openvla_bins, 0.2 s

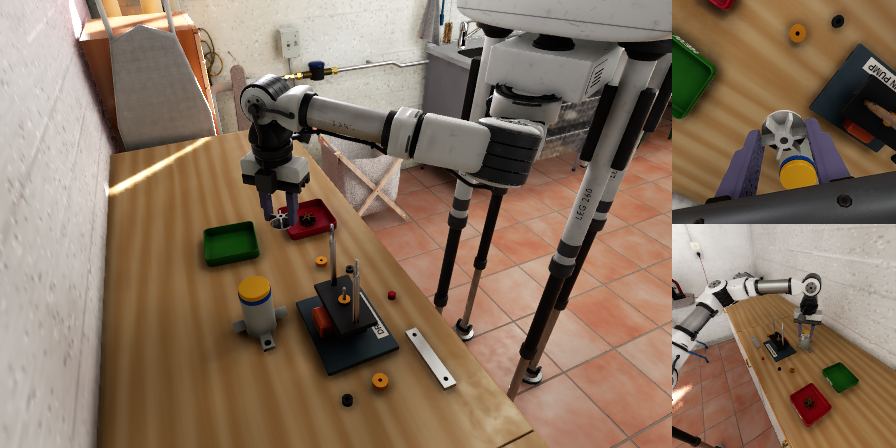R -105 -15 780, 2 80 59, 94 19 -29, 40. Base. Camera 1561, -2 -80 -60

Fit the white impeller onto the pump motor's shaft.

151 123 97 128 125 126 69 128 128 128
